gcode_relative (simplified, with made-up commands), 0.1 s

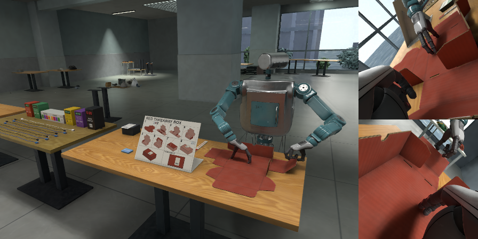R 579 -59 766, 1 2 -100, 10 100 3, 96, tips 15 -12 123, 21 106 124, 4 102 125. L 562 238 808, 9 -14 -99, -49 85 -17, 26, tips 16 -18 106, 16 -76 108, 6 -43 74. Base. Camera 1944 251 1451, -84 -46 -29, -47 88 -3

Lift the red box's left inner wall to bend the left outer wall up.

T1 G91 G1 X0.0 Y0.0 Z0.0 A0.0 B0.0 C0.0 S95.8
T1 M100 (thumb) 1.1 -0.5 -0.1
T2 G91 G1 X-0.2 Y6.2 Z-4.6 A0.0 B0.0 C0.0 S23.8
